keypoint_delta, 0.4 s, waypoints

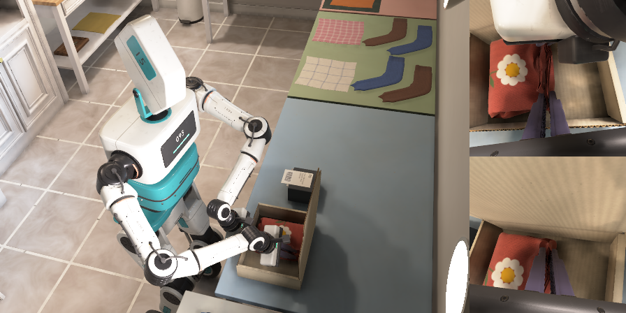R 104 1412 961, 51 80 30, -17 44 -88, 9. L -14 1410 1000, 46 88 7, -25 20 -95, 8. Base. Camera 1452, -5 69 72, 100 7 0

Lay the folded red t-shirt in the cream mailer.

R499502498501502496502498504 L499501498502499505500501496 B500500500
